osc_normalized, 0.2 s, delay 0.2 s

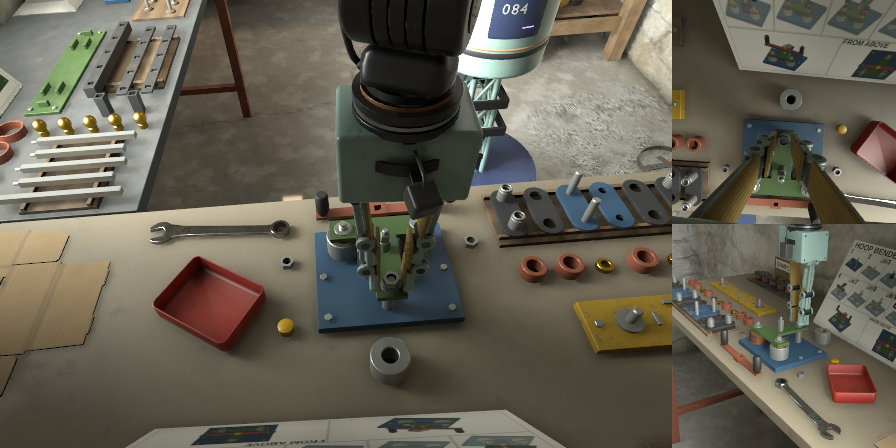R 862 -404 98, 0 0 -100, -6 -100 0, 28. Camera 1179 -469 562, -65 0 -76, 6 100 -5

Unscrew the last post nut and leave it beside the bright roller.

[-0.002, 0.001, -0.004, -0.001, -0.001, -0.492, 0.68]
